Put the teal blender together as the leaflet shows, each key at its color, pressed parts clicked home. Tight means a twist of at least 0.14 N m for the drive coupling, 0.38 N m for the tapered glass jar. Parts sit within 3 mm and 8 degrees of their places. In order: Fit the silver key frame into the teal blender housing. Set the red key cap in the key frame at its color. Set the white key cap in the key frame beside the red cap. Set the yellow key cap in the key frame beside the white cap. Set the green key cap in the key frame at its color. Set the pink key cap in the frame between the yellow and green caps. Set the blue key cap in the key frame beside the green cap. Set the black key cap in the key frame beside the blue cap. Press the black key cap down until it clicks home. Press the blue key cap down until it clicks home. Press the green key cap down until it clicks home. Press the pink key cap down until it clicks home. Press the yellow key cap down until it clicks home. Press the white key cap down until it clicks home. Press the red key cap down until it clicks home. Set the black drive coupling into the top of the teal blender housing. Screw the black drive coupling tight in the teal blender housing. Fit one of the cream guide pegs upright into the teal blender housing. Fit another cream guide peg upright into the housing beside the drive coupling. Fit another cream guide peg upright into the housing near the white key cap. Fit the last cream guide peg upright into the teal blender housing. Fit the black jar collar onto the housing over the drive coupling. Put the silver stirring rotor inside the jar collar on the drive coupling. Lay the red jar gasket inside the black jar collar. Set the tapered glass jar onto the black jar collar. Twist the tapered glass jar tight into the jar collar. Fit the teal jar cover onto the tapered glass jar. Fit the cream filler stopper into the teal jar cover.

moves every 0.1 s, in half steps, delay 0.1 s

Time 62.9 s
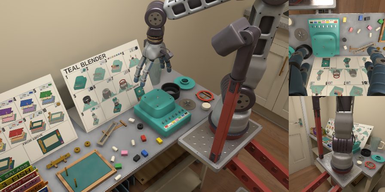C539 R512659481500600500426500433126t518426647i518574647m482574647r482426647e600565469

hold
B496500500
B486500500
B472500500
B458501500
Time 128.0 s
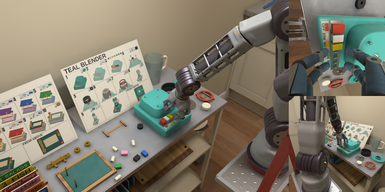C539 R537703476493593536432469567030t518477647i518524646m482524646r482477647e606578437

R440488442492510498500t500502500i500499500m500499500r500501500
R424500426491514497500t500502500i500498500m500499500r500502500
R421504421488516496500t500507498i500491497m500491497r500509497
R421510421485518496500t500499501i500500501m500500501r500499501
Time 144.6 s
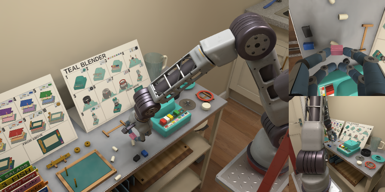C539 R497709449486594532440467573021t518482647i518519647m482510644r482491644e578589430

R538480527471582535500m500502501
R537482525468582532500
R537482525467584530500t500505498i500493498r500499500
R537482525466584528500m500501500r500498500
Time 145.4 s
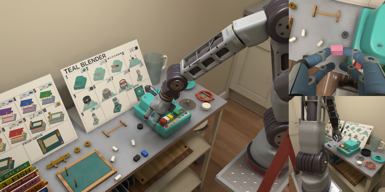C539 R513701460469594512561510579022t518482647i518520647m482512645r482488645e601579437

R539486529457582518500t500510497i500485495m500495498r500506498
R542488529455580516500
R543490531453580513500i500486496m500499500r500501500
R546492531451578510500t500508497i500488496m500501500r500499500
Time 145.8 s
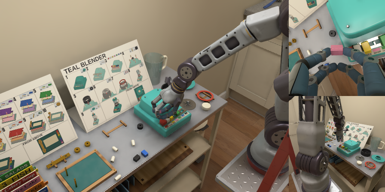C539 R522697467460591502591540514021t518482647i518519647m482508643r482494643e613577438

R548498535450576508500t500507498i500490497m500503501r500497501
R548508535451572507500t500505498i500492497m500504501r500495501
R541520528457562505500i500493498m500504502r500495502
R531528520466548504500
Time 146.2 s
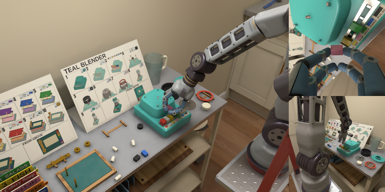C539 R531697473453588494581540457021t518482647i518519647m482510643r482491643e617576440

R518528512477532502500t500507498i500490497m500498500r500502500
R508522504486520500500t500509497i500487495m500495498r500505498
R501512502
Rt500508497i500489496m500499499r500502499
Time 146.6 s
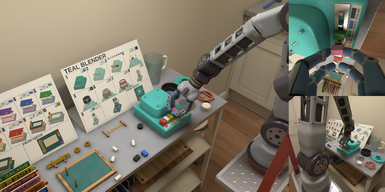C539 R535702476449586490565530430021t518482647i518519647m482510644r482490644e614577443

R500500500500500500500t500507498i500490497m500501501r500499501
Ri500491497m500502501r500498501
Rm500502501
R499506498498502501500t500506498i500492498m500502501r500498501
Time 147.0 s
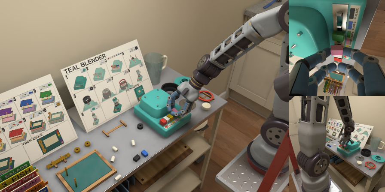C539 R535703476449586490564530429021t518482647i518519647m482509644r482491644e614577444

R496512498498502504500t500505498i500493498m500503501r500497501
R497514499
R500512500i500493498m500503500
R500512500t500506498i500492497m500500499r500500499
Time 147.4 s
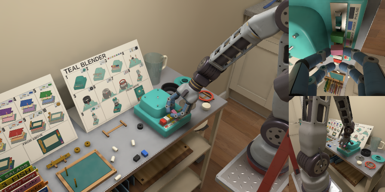C539 R535705476448585490563530428022t518482647i518519647m482512645r482488645e612578446

R500510500t500508498i500489497m500497499r500503499
R500508500t500510497i500486495m500494498r500506498
R500508500t500511496i500484494m500493497r500507497
R500508500t500509497i500486496m500496499r500503499
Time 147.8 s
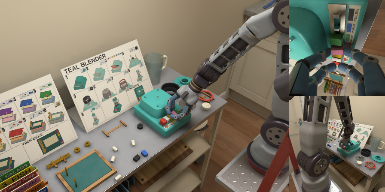C539 R535707476448585490563530428021t518482647i518519647m482508643r482493643e610578447

R500506500t500507498i500489497m500501501r500499501
Rt500506498i500491498m500503502r500496502
R500502500t500505498i500493498m500505502r500495502
Rt500504498i500494498m500505501r500495501
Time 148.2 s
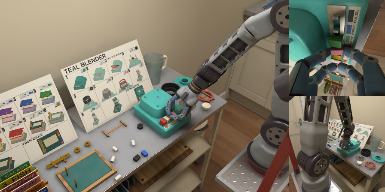C539 R535708476448585490563530428021t518482647i518519647m482509644r482491644e610578447

Ri500495498m500505501r500496501
Rt500503499i500497499m500502501
Rt500501500i500499500m500499500r500501500
Rt500500501i500500501m500497499
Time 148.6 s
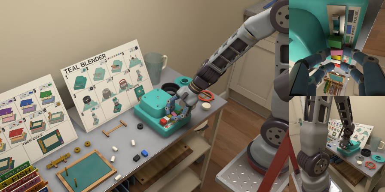C539 R535708476448585490563530428023t518481647i518520647m482514645r482487645e610578447

Rt500499500i500501500m500498499
Rm500500499r500500499
Rt500499499i500501499m500502500r500499500
Rt500497500i500503500m500504501r500496500
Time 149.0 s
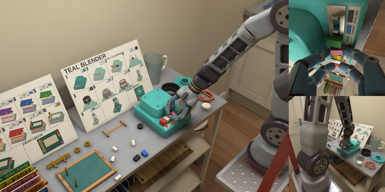C539 R535708476448585490563530428025t518479647i518521647m482512644r482488644e610578448

Rt500494500i500506500m500509501r500490501
Rt500496500i500504500m500509502r500490502
Ri500502500m500508502r500492502
R502496499t500501500m500505501r500495501
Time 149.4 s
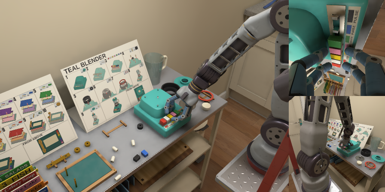C539 R535708476448585490563530428035t518474647i518525647m482522646r482478646e610578448

R504482495
R503468491506494498500
R491466472524468493500
R475474457541440486500
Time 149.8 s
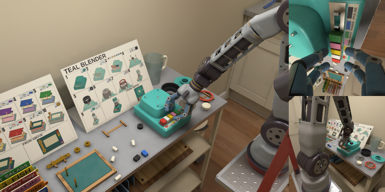C539 R535704474449586491566532433034t518475647i518525647m482524646r482476647e613577444

R466486451550422480500
R464498455549416476500
R464506459545414474500
R467508462541412474500
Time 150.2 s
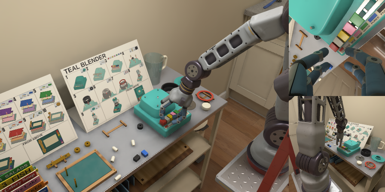C539 R528702463469595500595531502034t518475647i518525647m482524646r482476647e610577438

R468508464537408472500
R469510466532408468500
R470512467527408465500
R470512467521408464500
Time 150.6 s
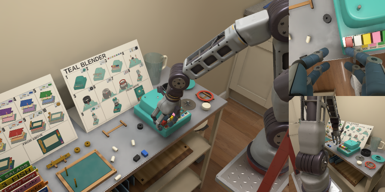C539 R522704456489599509574502567034t518475647i518525647m482524646r482476647e598580437

R470514467515410463500
R470514467511410460500
R467516467508410458500
R466518465504410456500
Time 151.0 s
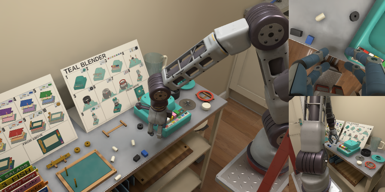C539 R516707449510598518513481597034t518475647i518525647m482524646r482476647e583586433

R467520462498412455500
R467522462495418455500
R467524467491432460500
R472522471490446465500
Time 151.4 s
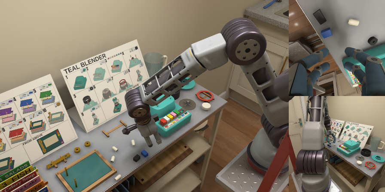C539 R510711442526593526455487589034t518475647i518525647m482524646r482476647e570594429

R481518479493462476500
R488516486495478486500
hold
R499502498499498498500
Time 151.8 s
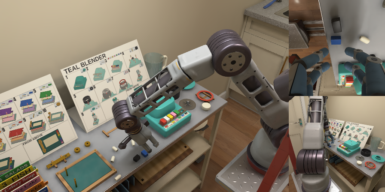C539 R507714438533590529434500575034t518475647i518525647m482524646r482476647e561601425

hold
hold
R501506502
R503514501
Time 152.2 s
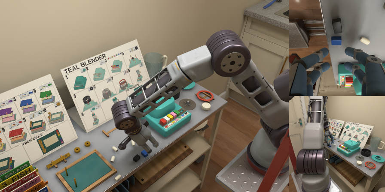C539 R507715438534590529434501575034t518475647i518525647m482524646r482476647e560602425

R503524501501502502500
R503530501
R503532501
R500526500
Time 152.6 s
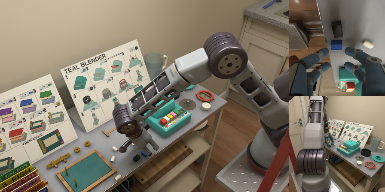C539 R507720438533590529435500576034t518475647i518525647m482524646r482476647e559603425

R500516500
R500510500
hold
hold
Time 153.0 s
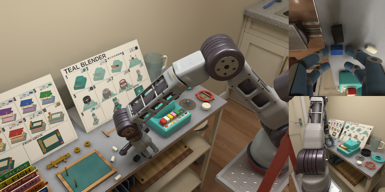C539 R507723438533590529435500576034t518475647i518525647m482524646r482476647e557605425

R500500500
hold
Rt500503500i500498500m500499500r500502500
Rt500506500i500495500m500495500r500505500
Rt500506500i500495500
Rt500505500i500494500m500495500r500505500
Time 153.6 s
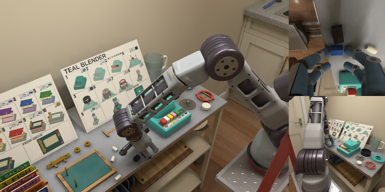C539 R507723438533590529435500576025t518480647i518522647m482521647r482479647e557605425

Rt500502499i500498500m500498500r500502500
Rt500508497i500489496m500491497r500509497
Rt500514494i500480492m500483493r500517493
Rt500517493i500476490m500480491r500520491
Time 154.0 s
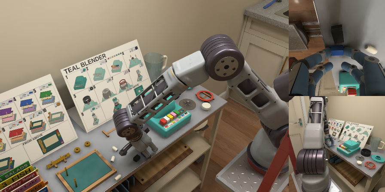C539 R507723438533590529435500576021t518482647i518520647m482515645r482486645e557605425

Rt500516493i500478490m500487494r500513494
Rt500516494i500478491m500493497r500507497
Rt500514495i500480493m500495499r500505499
Rt500513495i500482493m500496499r500504499
Ri500483494m500497499r500503499
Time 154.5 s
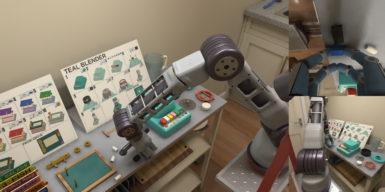C539 R507723438533590529435500576020t518483646i518519646m482506642r482494642e557605425

R500498500t500510496i500486495m500501500r500499500
R501482502500502500500t500508497i500488496m500502501r500498501
R505466507502510506500t500508498i500489497m500503501r500497501
R520454525506534523500m500502501r500498501
R538448544509562538500r500499500
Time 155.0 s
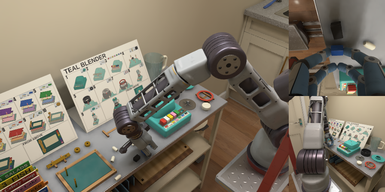C539 R508720439533590529437498578021t518483647i518520646m482508643r482492643e559603425

R545450554509580545500t500507497r500499500
R543458551508586546500t500506498i500491497m500503501r500497501
R539466546503588547500t500505499i500493498m500504502r500496502
R538468544498590546500t500505498
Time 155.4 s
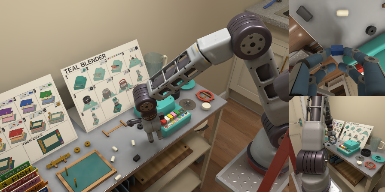C539 R516710449517596521489481598021t518483647i518520647m482510644r482490643e577589432

R538472544492592542500
R537474543489592540500t500505498i500494498m500502500r500498500
R537476543483592536500
R535476544480590534500t500506498i500491497m500499499r500501499
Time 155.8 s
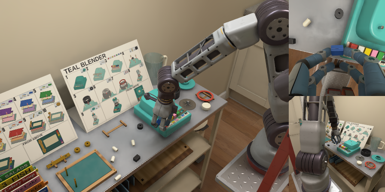C539 R524703459494599510565496576022t518482647i518520647m482514645r482487645e600580438

R535478544476590532500t500508497i500487496m500495498r500505498
R538480544470590531500t500510496i500485495m500492497r500508497
R540482548466590528500t500511496i500484495r500507498
R543484551462588526500i500485495r500504499
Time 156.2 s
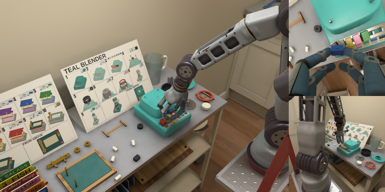C539 R530699467476597502594522525021t518483647i518520647m482510643r482491643e611577439

R545492551458584524500t500509497i500486495m500499500r500500501
R546500553456578521500t500508497i500488496m500502501r500498501
R539516546460566516500t500507498i500490497m500503501r500497501
R528528534466552511500t500506498i500491497m500504501r500496501
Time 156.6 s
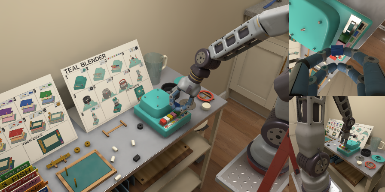C539 R540697479456589493580535451021t518483647i518520647m482508643r482492643e619576441

R516530520479534508500i500492497m500504501r500496501
R507524507488518504500t500506498i500492498m500503501
R501514502494508502500t500507498i500490497m500500501r500499500
Rt500509497i500487496m500497499r500503499
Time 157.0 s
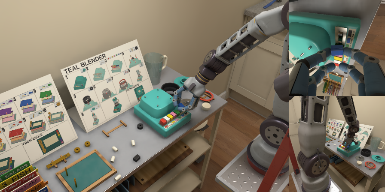C539 R543702483450586490565530430021t518482647i518520647m482512644r482488644e617577445

Rm500496499r500504499
Ri500488496r500503499
Rt500507498i500490497m500501500r500499500
R497504499501502497500t500506498i500491497m500503501r500497501
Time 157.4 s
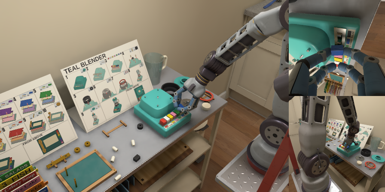C539 R543703483449586490564530429021t518483647i518520647m482509643r482491643e616577446

R497510499502504496500t500505498i500492498m500504501r500496501
R497514499502504496500i500493498r500497501
R500514500
R500512500t500508497i500489496m500498499r500502499
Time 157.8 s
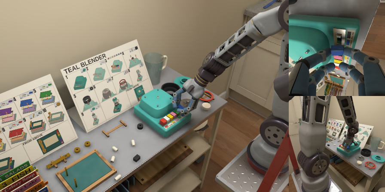C539 R542705483451587492563529428022t518482647i518520647m482512644r482488644e614577446

R500510500t500510496i500486495m500495498r500505498
R500508500i500485495m500494498r500506498
R500508500t500510496r500505498
R500506500r500503499
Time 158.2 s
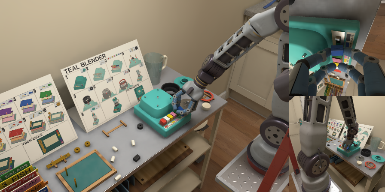C539 R542707483451587492563529428021t518483647i518520647m482508643r482492643e613578448

R500506500t500509497i500486495m500499500r500501500
Ri500487496m500501501r500499501
Rt500508498i500488496
Rt500507498i500489497m500502501r500498501
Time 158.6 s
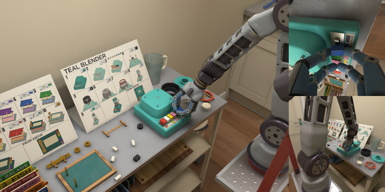C539 R542708483451587492563529428021t518483647i518520647m482508643r482492643e613578448

Ri500490497m500503501r500497501
Rt500505498i500494498
Rt500502500i500498500m500500499r500501500
Rt500499500i500501500m500498499
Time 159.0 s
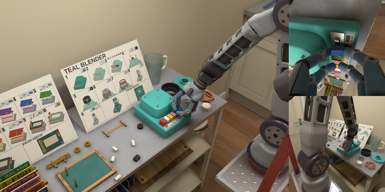C539 R542708483451587492563529428022t518482647i518520647m482510644r482490644e613578448

Rm500499500r500501500
hold
Rt500499500i500501500m500502501r500498500
Rt500497500i500503500m500503500r500496500
